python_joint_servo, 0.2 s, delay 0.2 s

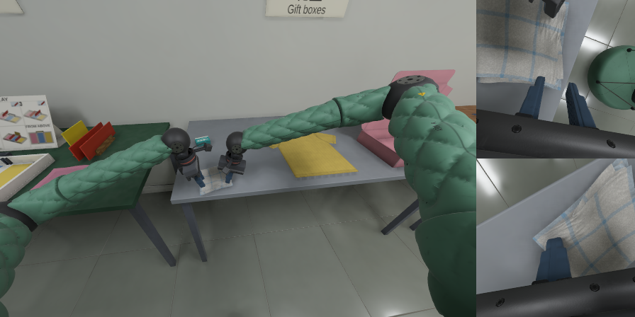R joints 102 32 -116 116 90 -56 -88, 658 -1 16, 3 21 -98, 17 96 21, 0. L joints 59 46 -61 127 77 -92 -6, 611 108 69, 4 -25 -97, -99 -17 0, 31. Torso joints 579. Base. Camera 148 -6 550, 78 -6 -62, -8 -100 0
right.servo_j([1.775, 0.555, -2.019, 2.024, 1.579, -0.977, -1.537])
right.gripper.move(0.000)
left.servo_j([1.037, 0.805, -1.069, 2.217, 1.352, -1.603, -0.112])
left.gripper.move(0.031)
torso.move(0.579)
base.move(0.000, 0.000, 0.000)

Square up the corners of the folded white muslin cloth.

right.servo_j([1.773, 0.555, -2.021, 2.024, 1.574, -0.975, -1.535])
left.servo_j([1.019, 0.807, -1.061, 2.256, 1.261, -1.595, 0.111])
left.gripper.move(0.025)
